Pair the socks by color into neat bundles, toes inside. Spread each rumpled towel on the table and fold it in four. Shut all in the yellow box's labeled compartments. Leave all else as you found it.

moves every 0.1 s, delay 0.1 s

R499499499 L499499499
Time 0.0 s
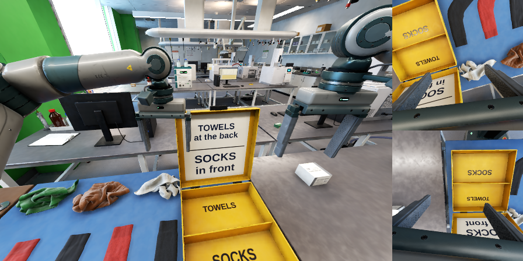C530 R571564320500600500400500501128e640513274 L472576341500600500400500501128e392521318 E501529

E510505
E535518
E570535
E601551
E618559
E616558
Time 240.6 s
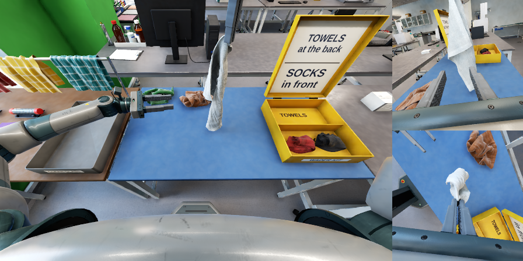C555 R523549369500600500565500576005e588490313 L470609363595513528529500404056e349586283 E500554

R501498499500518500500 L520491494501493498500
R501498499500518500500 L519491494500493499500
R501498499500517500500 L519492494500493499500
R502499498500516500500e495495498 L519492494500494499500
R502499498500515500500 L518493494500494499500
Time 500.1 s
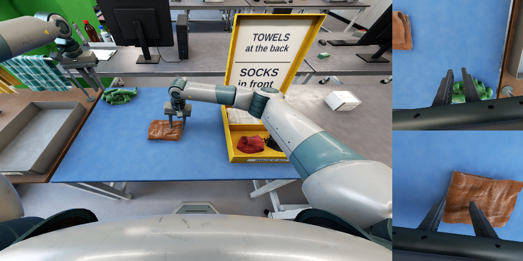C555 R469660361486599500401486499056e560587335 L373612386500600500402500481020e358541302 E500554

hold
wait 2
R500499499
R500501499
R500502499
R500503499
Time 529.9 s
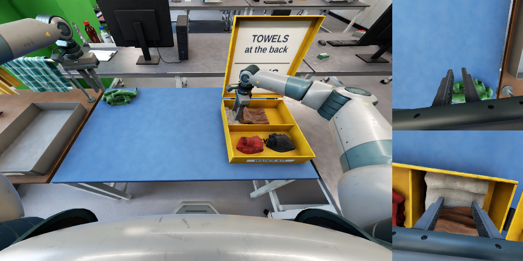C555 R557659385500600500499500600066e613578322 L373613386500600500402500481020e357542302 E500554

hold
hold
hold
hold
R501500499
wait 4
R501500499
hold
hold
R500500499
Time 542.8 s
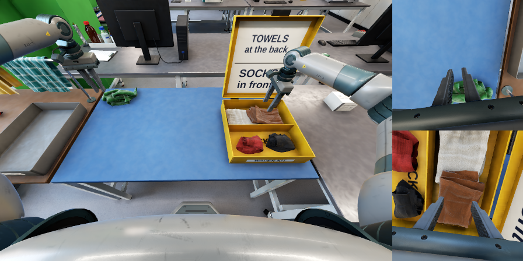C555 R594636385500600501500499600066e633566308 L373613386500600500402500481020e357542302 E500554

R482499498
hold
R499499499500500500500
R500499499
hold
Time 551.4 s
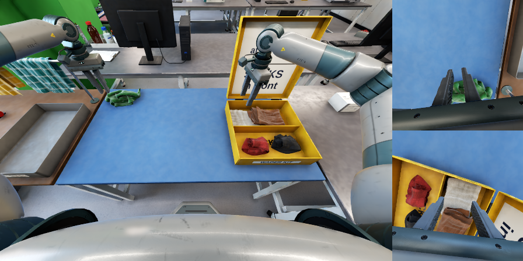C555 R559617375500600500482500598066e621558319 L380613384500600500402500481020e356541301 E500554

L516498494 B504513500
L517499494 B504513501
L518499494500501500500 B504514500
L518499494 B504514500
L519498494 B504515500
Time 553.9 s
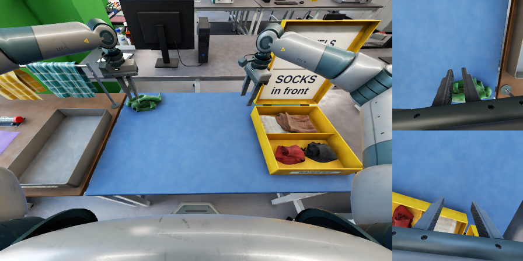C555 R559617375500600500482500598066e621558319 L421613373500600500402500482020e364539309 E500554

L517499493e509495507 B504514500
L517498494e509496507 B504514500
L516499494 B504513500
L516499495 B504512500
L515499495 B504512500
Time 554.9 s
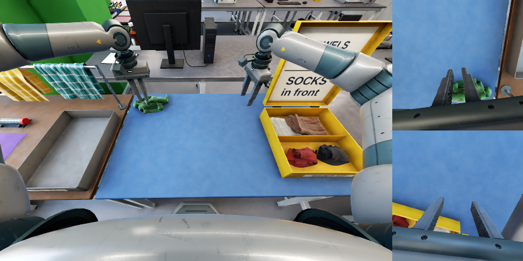C555 R559617375500600500482500598066e621558319 L434613369500600500402500482020e369537313 E500554

L509499497 B502507500
L507499497 B502506500
L507499497 B502505500
L505499497 B501504500
L505499497
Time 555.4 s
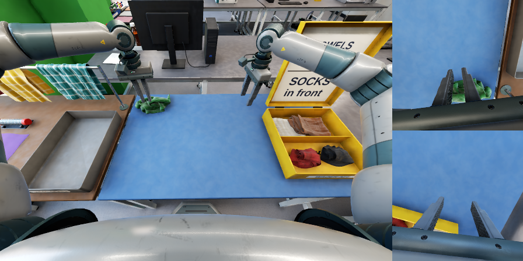C555 R559617375500600500482500598066e622558318 L437613368500600500402500482020e371537314 E500554

B500502500
hold
L501499499
hold
L501499499
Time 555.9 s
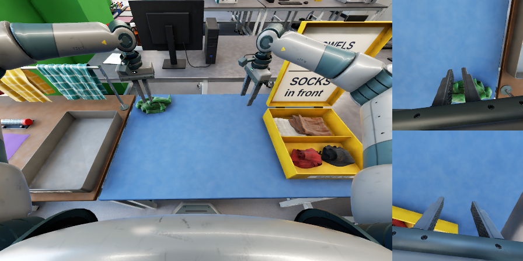C555 R559617375500600500482500598066e622558319 L438613368500600500402500482020e372536315 E500554

hold
hold
hold
L500499501500497500536
L501500503501493499500
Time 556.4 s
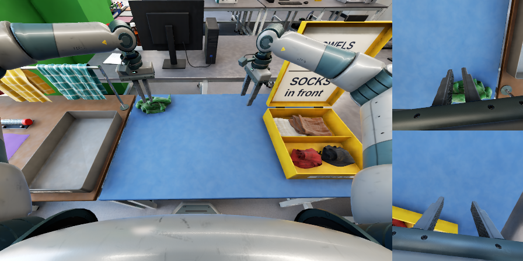C555 R559617375500600500482500598066e622558318 L438613368500600500402500482021e372536315 E500554

L501500504501490499500
L502500505501489499500
L501500505501489499500
L502500505501489499500
L501500506502489499500
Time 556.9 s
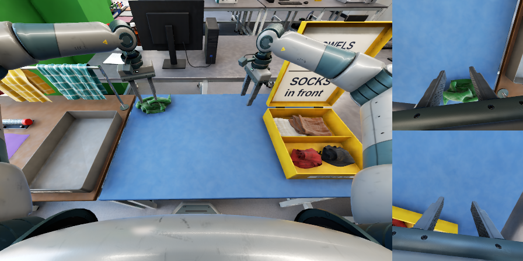C555 R559617375500600500482500598066e622558318 L439613370501600501405502469056e372537315 E500554

L501500506502488499500
L501500506502488499500
L502501506501487499500
L502501507501487499500
L502501507501486499500
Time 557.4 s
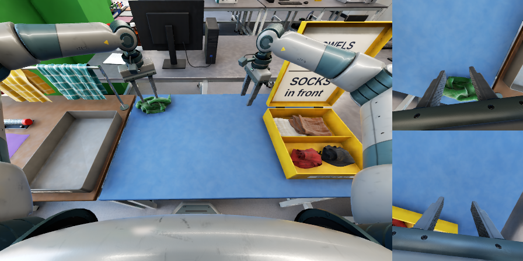C555 R559617375500600500482500598066e622558318 L439614373502600504412504452056e373537316 E500554

L502501507502486499500
L502501508502485499500
L501502508502485498500
L501502509502485498500e505501504
L502502509502484498500e506499504
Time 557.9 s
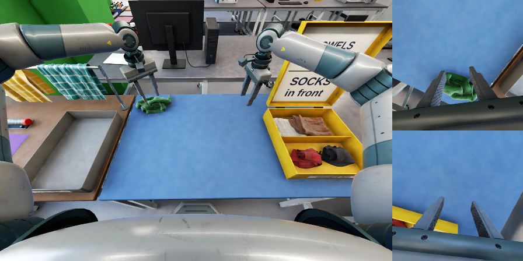C555 R559617375500600500482500598066e622558318 L440615377503600506424506435056e374538317 E500554

L502502510502483499500
L502502510502482499500
L502503510502482498500
L502504510502482498500
L502504511502481498500
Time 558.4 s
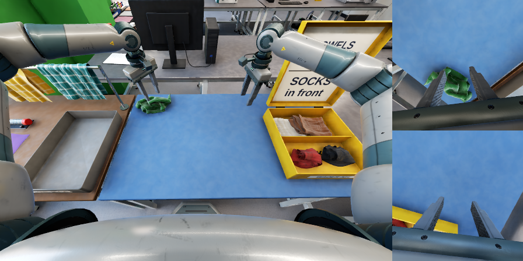C555 R559617375500600500482500598066e622558318 L441616381503600509443510418056e376538318 E500554

L502504512502481498500
L502504513502480498500
L502504512502480498500
L502505513502479498500
L502505513502479498500
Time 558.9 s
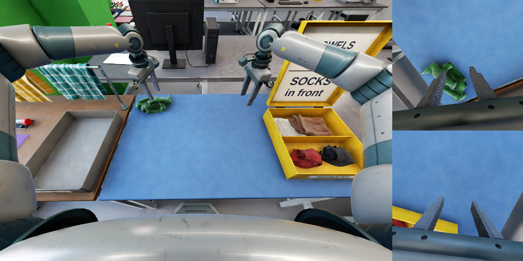C555 R559617375500600500482500598066e622558318 L442618387503599513469513406056e379539320 E500554

L502505513502479499500
L502505514503478499500
L503505514503478498500
L502505514503478497500
L502505514503480497500e510502506
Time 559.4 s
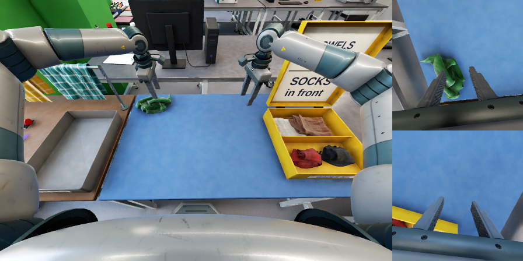C555 R559617375500600500482500598066e622558318 L443621393501599516500516401056e382541323 E500554

L501503509502486497500
hold
hold
L500499499
hold
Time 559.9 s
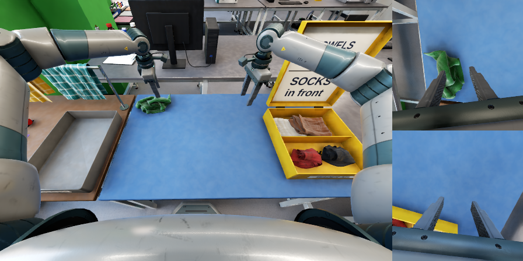C555 R559617375500600500482500598066e622558318 L443622396501598518516518403056e383541323 E500554

hold
L501502504501493498500
L502504509502486496500
L502507513502481494500
L503508515503479494500
L502508515503479494500
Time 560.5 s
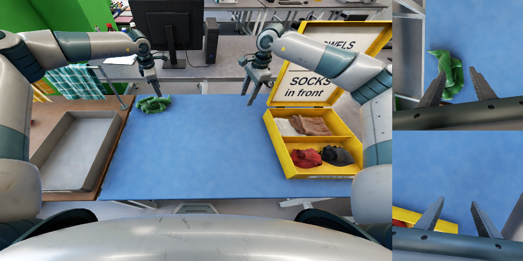C555 R559617375500600500482500598066e622558318 L444624400503598520534518408056e385543324 E500554

L503507515503480494500
L502508515503480494500
L503508515503481494500
L502509515503481494500
L502508515504481494500
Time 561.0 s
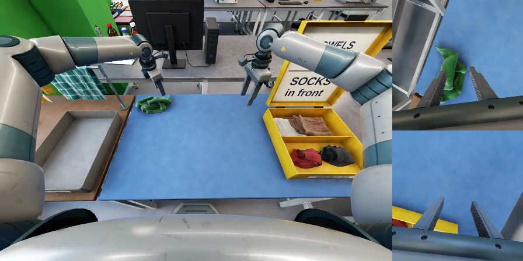C555 R559617375500600500482500598066e622558318 L445628407504597525561518422056e387546326 E500554

L502509514503481494500
L502509514503482495500
L502508514503483495500
L502508513503484495500
L502509512503484495500
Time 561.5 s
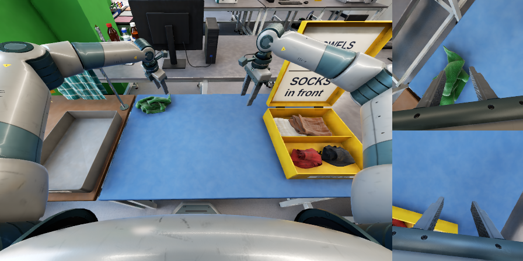C555 R559617375500600500482500598066e622558318 L446632413505595530580515442056e390550328 E500554

L501509512503484495500
L500508512503485496500
L501508511502485496500
L501508511502486496500
L502508511502487496500
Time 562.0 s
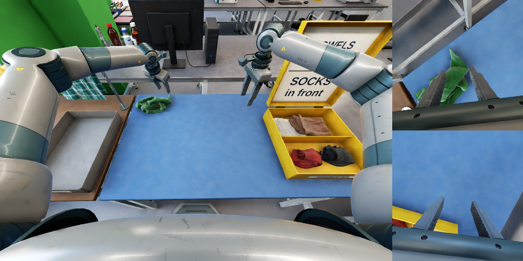C555 R559617375500600500482500598066e622558318 L446636419503594534592511461056e393554329 E500554

L501507511502487496500
L501507510502487496500
L500507509502488496500
L501507509502489496500e512507505
L500507509502489497500
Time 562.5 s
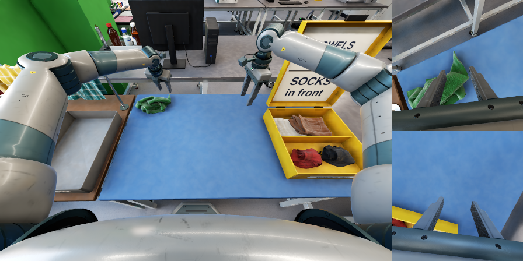C555 R559617375500600500482500598066e622558318 L447640423503593537598506479056e396557331 E500554

L500506509502489497500
L501506508502489497500
L501506508502489497500
L501506508502490497500
L500505508502490497500
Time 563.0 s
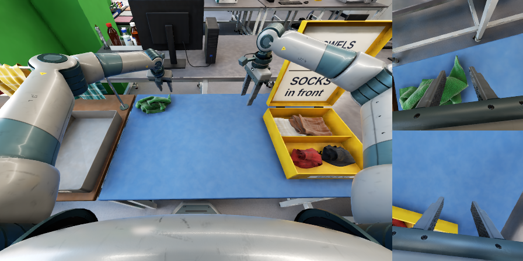C555 R559616375500600500482500598066e622558318 L447642428500592539600502495056e400558332 E500554

L500504505
hold
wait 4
L499498499
L498498499
hold
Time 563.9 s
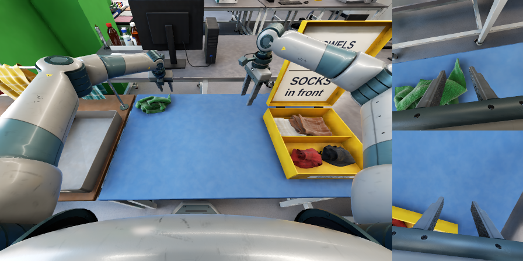C555 R559616375500600500482500598066e622558318 L447644429500591540600500500056e401560333 E500554

hold
hold
L500505503500500500492
L500511507500501501500
L501519511500503501492
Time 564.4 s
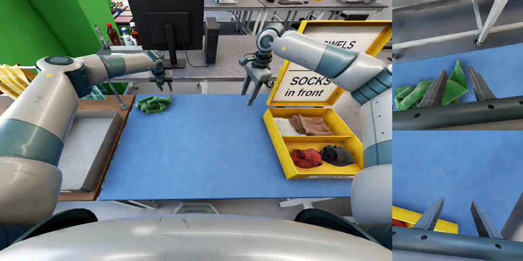C555 R559616375500600500482500598066e622558318 L447645430500592540600500500048e403561333 E500554

L500523514501504502500
L500528514501504502500
L499530514501504502500
L500531513
L499529511
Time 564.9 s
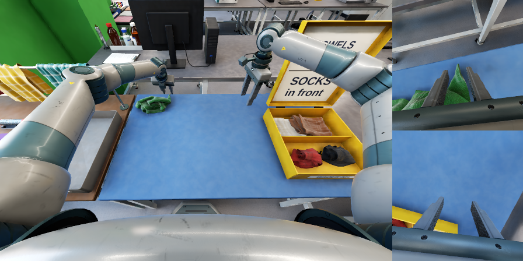C555 R559616375500600500482500598066e622558318 L447657437500592540600503495044e412570335 E500554

L500526508
L499522506
L499513503
L500506500
hold
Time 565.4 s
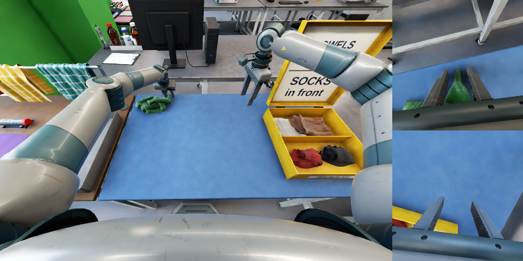C555 R559616375500600500482500598066e622558318 L447665440500591541600503494044e420577335 E500554

hold
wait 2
L499499498500500500492
hold
L500499498500500500492
L500498497
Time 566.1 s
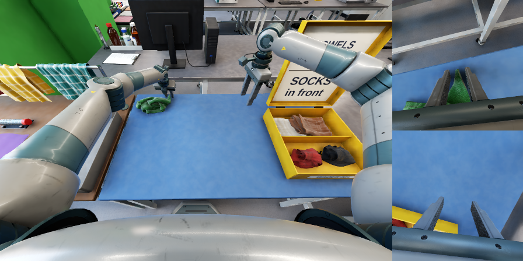C555 R559616375500600500482500598066e622558318 L447666440500591541600503494029e420577335 E500554

L500498497500500500492
hold
L499498498500500500492
hold
L499498498500500500495
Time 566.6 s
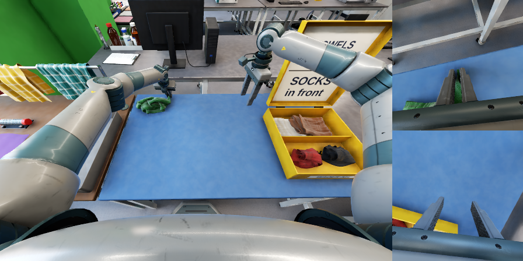C555 R559616375500600500482500598066e622558318 L447666440500591541600503494013e420577335 E500554

hold
L500499498501500500497
hold
hold
hold
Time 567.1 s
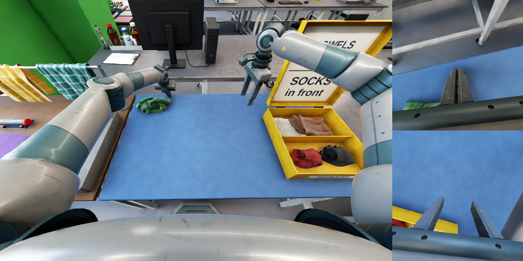C555 R559616375500600500482500598066e622558318 L447666440500591541600503494003e420577335 E500554

hold
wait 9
R498498498500500503492 L499491496499499499500
R497497497500501507500 L500483494
R497497496500501510492 L500476493499498499500
R497496496500502511500 L500474492
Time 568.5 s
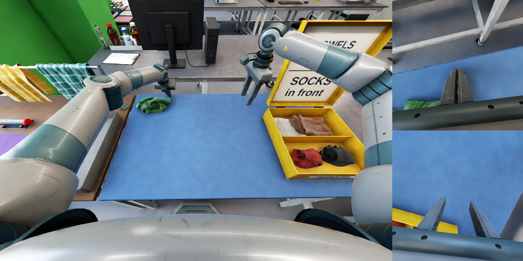C555 R558616375494600499483500599050e624559316 L447662439500591540600502496003e417574335 E500554

R496496496500502512492 L501474491499498499500
R495496497500502512500 L500473492498498499500
R495496497500502513496 L500473491498498499500
R495495497500502513500 L501471491498498499500
R495495496500502514500 L501469489499498499500
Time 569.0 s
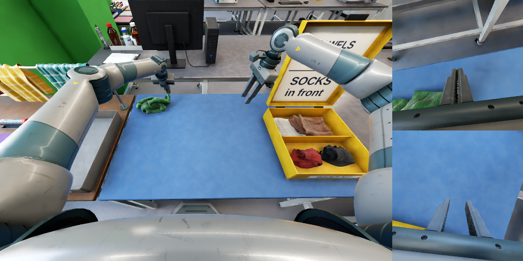C555 R557615374476597499486497599038e630562311 L447651436500592539600501498003e412567335 E500554

R495495496500502514500 L501467488498498499500
R494495496500502514500 L502465487498497498500
R494495496500501513500 L502464486497495498500
R493496496499501512500 L502462485497494498500
R493496497499501511500 L503459484497493498500e494474499
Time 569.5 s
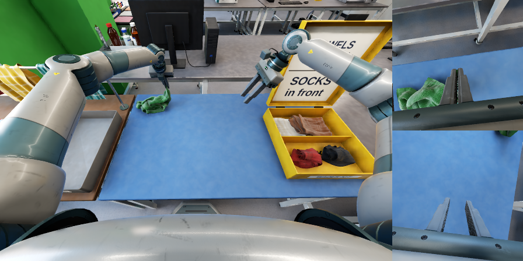C555 R555613372458591500489495599038e635566306 L448637431500593536600499504003e406557334 E500554

R491495497499501512500e502504497 L502456482497493497500e493472498
R491494496499501512500e504508494 L503454480497493497500
R490495496500502512500 L504453478496492497500
R489495496500502513500 L504452477496492497500
R488495496499502513500 L505450476496492497500
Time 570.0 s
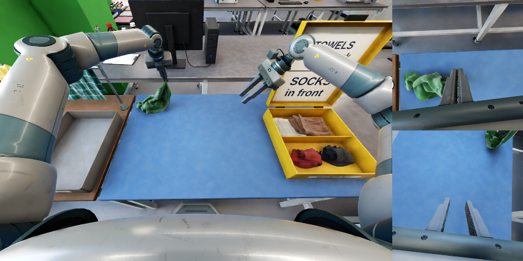C555 R551612372443582499492495600038e637570302 L450619424500595532599495515003e401545332 E500554

R487495496499501514500 L506450475496492497500
R488494496499501513500 L506450475496492497500
R488494496499501513500 L506450474496491497500
R489494497499501513500 L506450473496491498500
R489495496499501513500 L507450472496492498500
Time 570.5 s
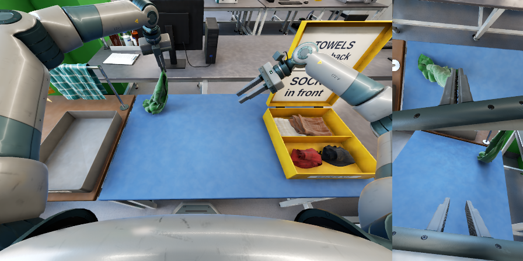C555 R546610370429570499494496600038e639575299 L453598414500596527596492527003e398533329 E500554

R490495497500501513500 L507451471496492498500
R490495496499501513500 L507452471496492498500
R490495497499501513500 L508453471497492498500e503472493
R491495496499501512500 L508454471497492498500
R491495496499501512500 L508456471497493498500
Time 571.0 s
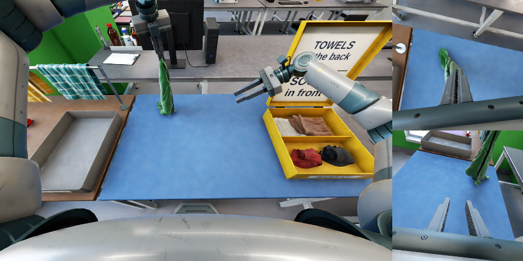C555 R542608369417555499496496600038e640581296 L457578402500597523592491538003e397521326 E500554

R491495496500500511500 L508458471496493498500
R490496496500500511500 L508460471496493499500
R490496497500500510500 L508462472497493499500
R491496497499501510500 L508464472497493499500
R491495496499501510500 L508467472497493498500
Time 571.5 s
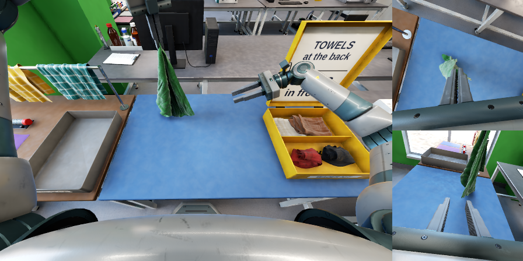C555 R539607368409542499497496600038e640586293 L460562391500598519588491547003e398512322 E500554

R491495496499501511500 L507469473497492498500
R490496496499500512500 L507471474497491498500
R490496496499500512500 L506473474497491499500
R490496496499500512500 L506475475497491499500
R490496496499500511500 L506477475497491499500
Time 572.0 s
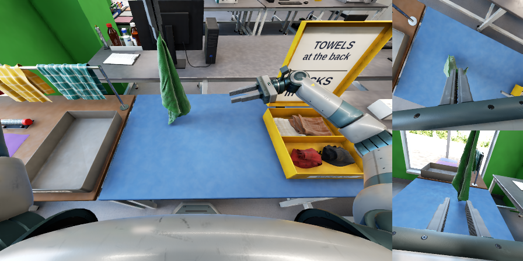C555 R535605367404526499498498600038e638593291 L464550380500599515581491558003e399505319 E500554

R490496496499501510500 L506478476498491499500
R490496496499501510500 L506479476498492499500
R491496496499501509500 L506480476498492499500
R491497496499500509500 L505481477498492498500
R492496497499500508500e493511500 L505482478498493499500
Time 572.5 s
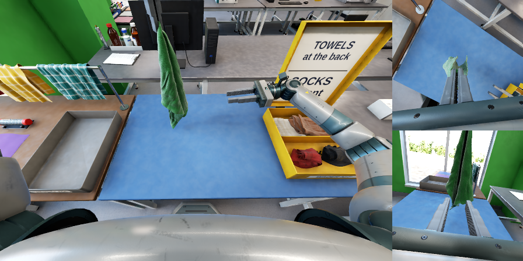C555 R532604366401512500499499600038e636600290 L467542371500599512573492567003e400499316 E500554

R494498497499500506500 L503488485498495499500
L501493491
hold
hold
hold
